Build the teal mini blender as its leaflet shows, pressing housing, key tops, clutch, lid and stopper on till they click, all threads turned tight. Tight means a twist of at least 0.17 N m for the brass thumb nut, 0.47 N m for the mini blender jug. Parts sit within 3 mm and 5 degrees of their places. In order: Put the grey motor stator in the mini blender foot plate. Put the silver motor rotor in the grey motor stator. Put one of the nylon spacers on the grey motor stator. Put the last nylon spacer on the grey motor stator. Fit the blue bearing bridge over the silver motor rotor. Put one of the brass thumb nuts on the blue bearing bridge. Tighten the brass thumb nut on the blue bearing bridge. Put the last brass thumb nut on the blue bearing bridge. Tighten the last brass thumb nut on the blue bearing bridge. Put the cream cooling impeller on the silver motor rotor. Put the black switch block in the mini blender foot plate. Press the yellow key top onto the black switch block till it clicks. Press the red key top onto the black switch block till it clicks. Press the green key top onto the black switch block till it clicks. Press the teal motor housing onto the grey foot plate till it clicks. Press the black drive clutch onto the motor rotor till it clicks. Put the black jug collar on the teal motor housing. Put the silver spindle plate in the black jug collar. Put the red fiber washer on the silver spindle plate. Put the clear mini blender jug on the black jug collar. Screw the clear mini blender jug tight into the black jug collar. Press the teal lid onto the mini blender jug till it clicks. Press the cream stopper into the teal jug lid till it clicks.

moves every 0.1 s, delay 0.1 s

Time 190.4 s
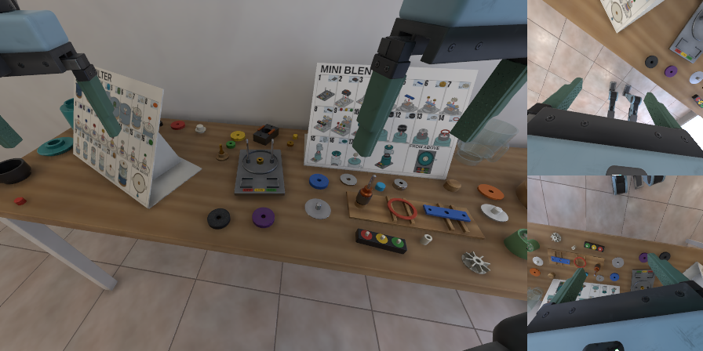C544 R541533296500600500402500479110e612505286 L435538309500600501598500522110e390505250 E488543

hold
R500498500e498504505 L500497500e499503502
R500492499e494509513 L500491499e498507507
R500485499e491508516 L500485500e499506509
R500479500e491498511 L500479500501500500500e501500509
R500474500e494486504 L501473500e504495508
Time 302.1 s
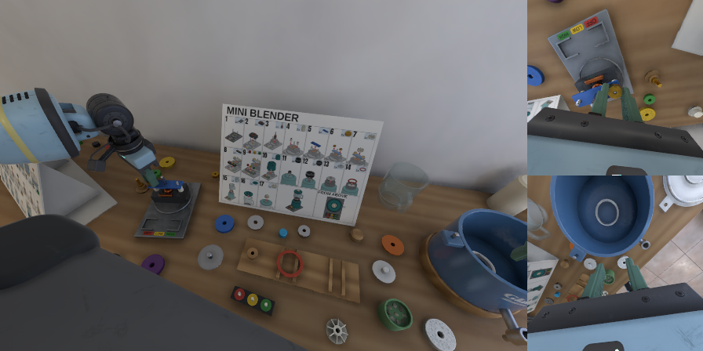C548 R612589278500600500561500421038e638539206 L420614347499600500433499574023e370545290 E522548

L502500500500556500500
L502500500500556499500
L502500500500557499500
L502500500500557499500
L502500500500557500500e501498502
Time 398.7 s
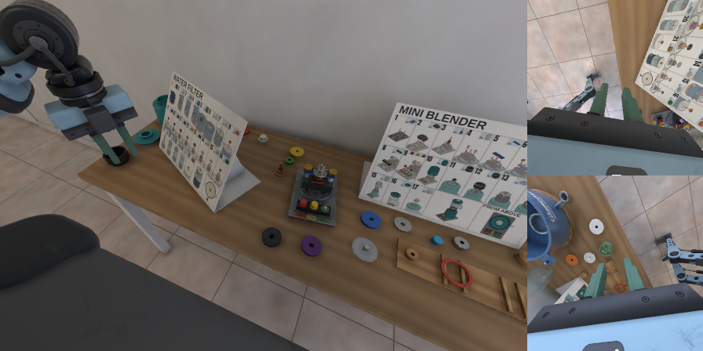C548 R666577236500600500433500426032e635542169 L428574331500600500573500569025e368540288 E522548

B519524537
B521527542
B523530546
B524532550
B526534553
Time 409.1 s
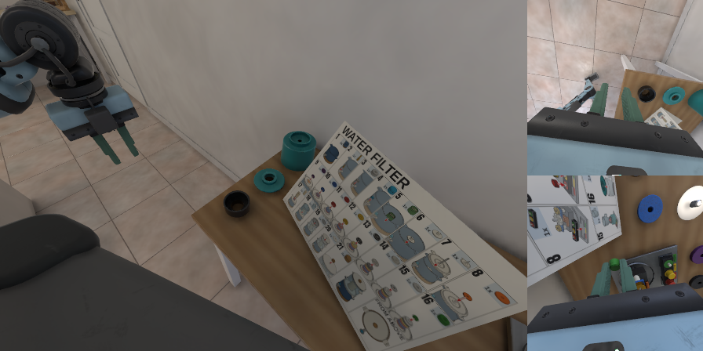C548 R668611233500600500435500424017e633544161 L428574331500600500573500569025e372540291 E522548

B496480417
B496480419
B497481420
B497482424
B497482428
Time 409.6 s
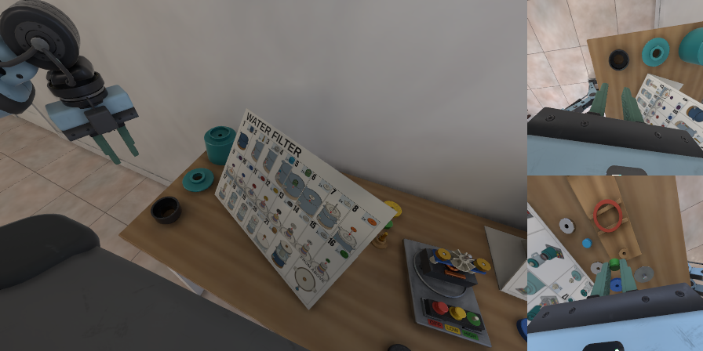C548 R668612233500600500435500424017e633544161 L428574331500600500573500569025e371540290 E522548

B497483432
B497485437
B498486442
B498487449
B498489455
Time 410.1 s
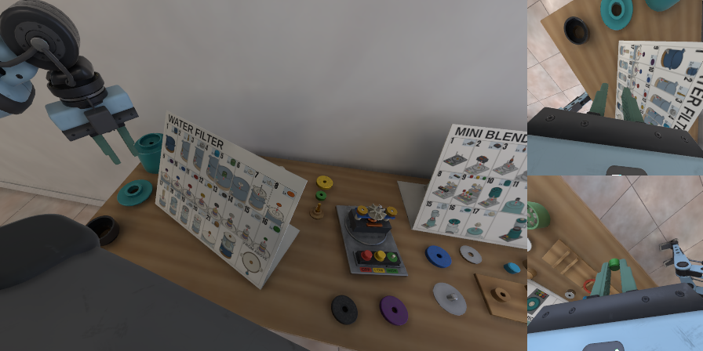C548 R668612233500600500435500424017e633544166 L428574331500600500573500569025e368540287 E522548

B499491462
B499492468
B499494475
B499496483
B500498491
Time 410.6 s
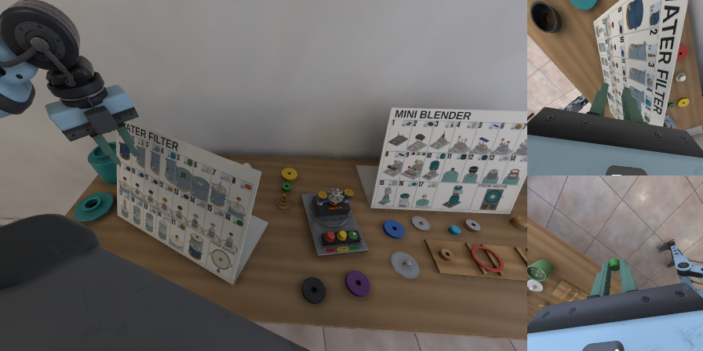C548 R668612233500600500435500424017e633544165 L428574331500600500573500569025e368540288 E522548

hold
hold
hold
hold
hold
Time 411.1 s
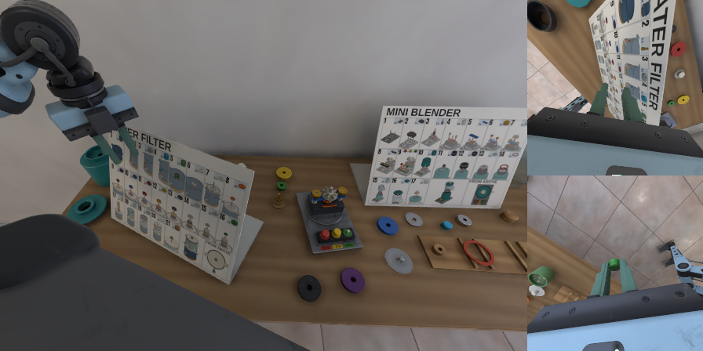C548 R668611233500600500435500424017e634544166 L428574331500600500573500569025e368540287 E522548

hold
R493499505500497501500
R484498512501494501500
R472497522502490502500
R462496530502486503500
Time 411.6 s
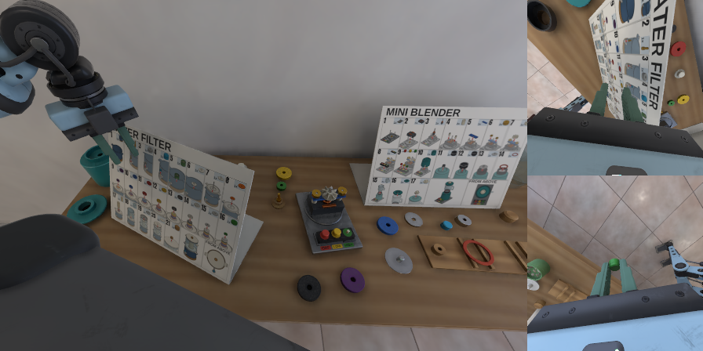C548 R661611238498600501441500419017e634544167 L428574331500600500573500569025e368540287 E522548

R456495534502484504500
R454495535503483505500
R454496534502483505500
R454497534502483505500
R454497535502483505500
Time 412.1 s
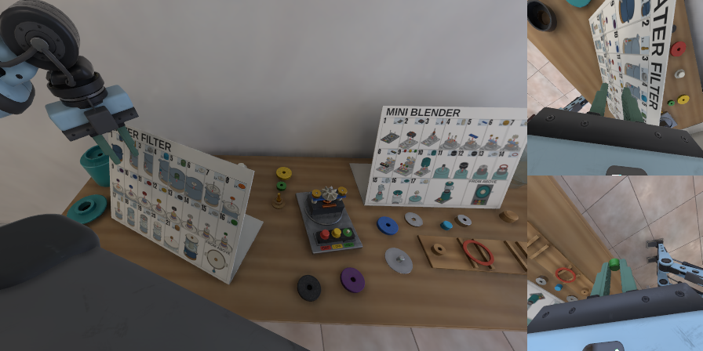C548 R637609256489599503469499405017e637546179 L428574331500600500573500569025e368540287 E522548

R454497535501483505500e505504536
R454497534501483505500e504501538
R454498534501483505500
R454499534500483505500
R453499534500483505500
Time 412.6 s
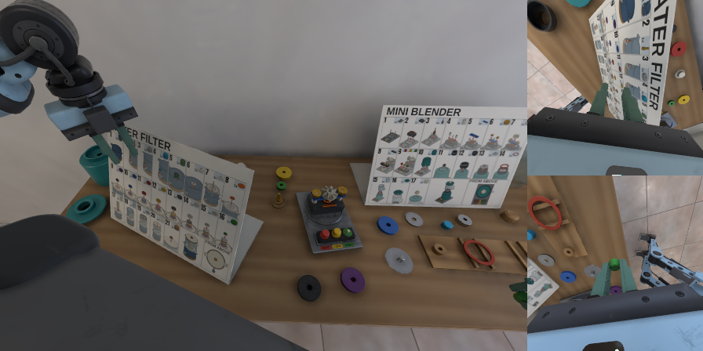C548 R615607273481598500498499400017e639547195 L428574330500600500573500569025e368540287 E522548

R454499534500483505500
R454500534500483505500
R454502533499484505500
R454503533499484505500
R455503533499483505500e477504551
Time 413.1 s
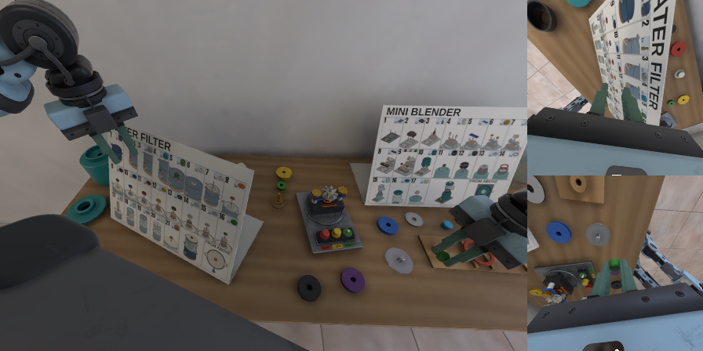C548 R590608291473596491528499404017e634551222 L428574330500600500573500569025e368540287 E522548

R455505533499483504500
R456508532499483504500
R456513531498483504500
R460518529498484504500
R466523524498486503500
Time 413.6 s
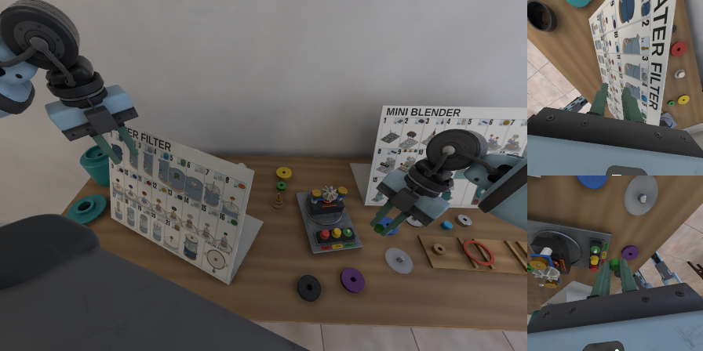C548 R566612309470593478558500418017e618555249 L428574330500600500573500569025e368540287 E522548

R478523514499490502500
R490519506499494501500
R498511501500497501500
R500504500
hold
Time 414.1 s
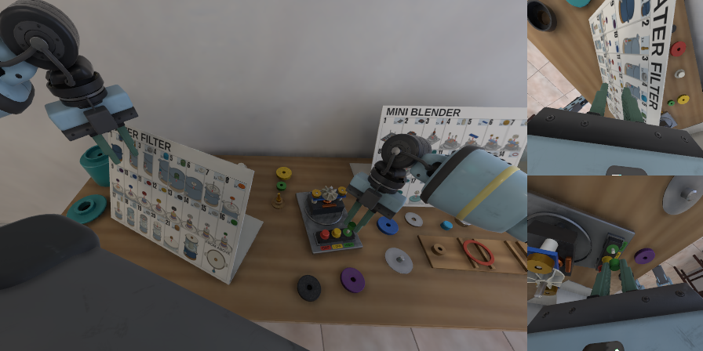C548 R558622314470591472569500427017e605561260 L428574330500600500573500569025e368540287 E522548

hold
R501505501
R501511501499500500500
R501512501
R500510500
R500510500
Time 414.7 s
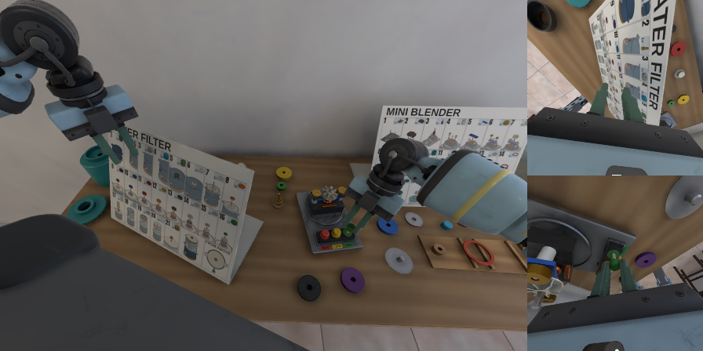C548 R558625314470591471568499427017e604563260 L428574330500600500573500569025e368540287 E522548

R500510500
R500510501
R501513500
R501517500
R501514501
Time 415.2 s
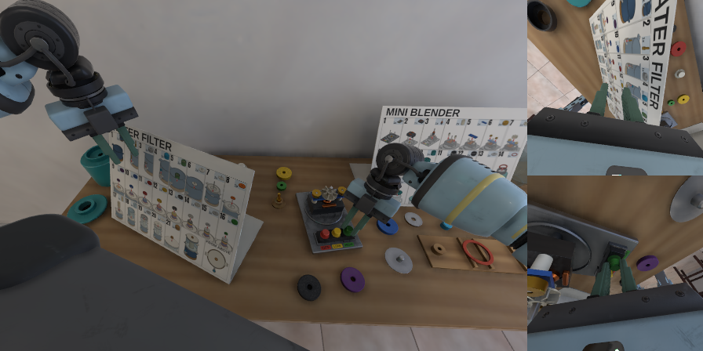C548 R558629314470591471569500427018e603565261 L428574331500600500573500569025e368540288 E522548

R502514501
hold
hold
R502508501
R502502501
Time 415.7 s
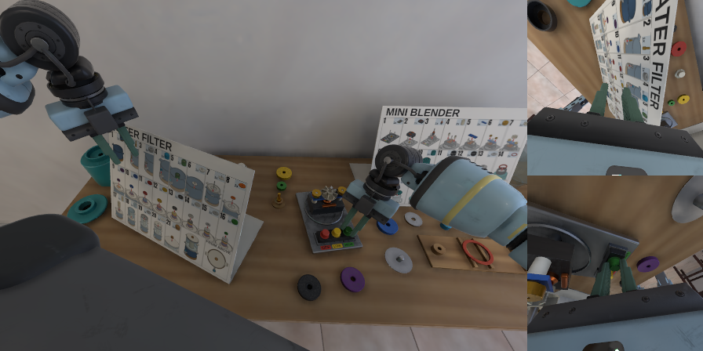C548 R558629315470591471569499427017e603565261 L428574331500600500573500569025e368540288 E522548

R502500501
hold
hold
hold
R501500501500500499510
R501500501500500499509
